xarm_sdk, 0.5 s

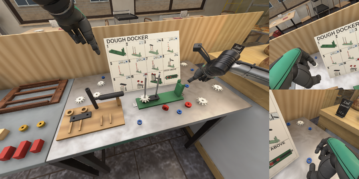R 673 -227 73, 28 32 -91, 73 -68 -2, 18, tips 17 24 107, 17 70 107, 6 44 74, -10 40 66, -22 39 60. L 548 203 282, 13 -23 -97, -87 -49 0, 17, tips 15 -25 124, 15 -70 126, 6 -43 74, -10 -40 66, -21 -39 59. Base. Head 8 28. Camera 212 13 411, 71 12 -69, 13 -99 -4
right.set_servo_cartesian([673.2, -227.4, 73.3, -178.8, -25.1, 46.3])
right.set_gripper_position(159)
right.move_thumb(16.9, 23.9, 106.7)
right.move_index(17.2, 70.1, 107.2)
right.move_middle(6.1, 43.5, 74.1)
right.move_ring(-9.8, 40.1, 66.1)
right.move_little(-21.6, 39.3, 59.7)
left.set_servo_cartesian([547.9, 203.2, 281.7, -179.9, -15.1, -60.4])
left.set_gripper_position(149)
left.move_thumb(14.9, -24.6, 124.5)
left.move_index(15.5, -69.7, 126.0)
left.move_middle(6.4, -43.3, 73.7)
left.move_ring(-9.9, -40.0, 65.8)
left.move_little(-21.4, -38.7, 59.3)
base.move(0.0, 0.0, 0.0)
head.move(8.0, 27.7)

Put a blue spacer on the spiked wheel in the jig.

right.set_servo_cartesian([686.1, -226.3, 29.5, -179.1, -25.3, 46.2])
right.set_gripper_position(162)
right.move_thumb(17.5, 23.3, 106.1)
right.move_index(17.0, 69.5, 107.2)
right.move_middle(6.1, 44.0, 74.1)
right.move_ring(-9.6, 40.1, 66.3)
right.move_little(-21.4, 39.3, 59.7)
left.set_servo_cartesian([547.8, 203.2, 281.7, -179.9, -15.1, -60.5])
left.move_thumb(14.9, -23.9, 124.4)
left.move_index(15.4, -69.5, 126.0)
left.move_middle(6.4, -43.4, 73.9)
left.move_ring(-9.9, -40.0, 65.2)
left.move_little(-21.2, -38.6, 59.2)
